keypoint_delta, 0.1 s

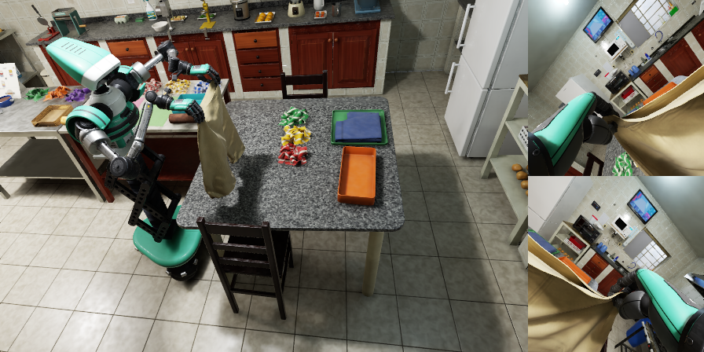R -396 819 1304, 48 87 -14, 87 -49 -9, 0, tips 14 54 119, 26 57 126, 2 57 126, -13 50 122, -28 52 109. L -356 810 1596, 51 86 1, -85 51 16, 0, tips 9 -52 119, 20 -53 124, 2 -62 128, -13 -50 122, -28 -52 109. Base. Camera 2109, -9 68 73, 99 13 0

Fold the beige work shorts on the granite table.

R500500498t506520486i493478490m502487494r500500500l500500500 L500500498500499501500499501t510479488i500519491m502517492r500500500l500500500
